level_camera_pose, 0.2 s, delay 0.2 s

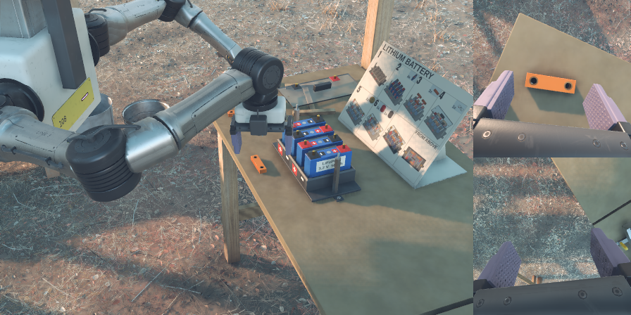R 37 625 913, 6 100 5, 99 -5 -15, 94. L -48 937 1743, -32 80 52, 85 0 52, 94. Base. Camera 1843, -2 58 81, 100 3 0
R509656478506600505599495485094 L488734686468580552585500552094 B500500500

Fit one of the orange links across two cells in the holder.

L485742690468580552585500552094
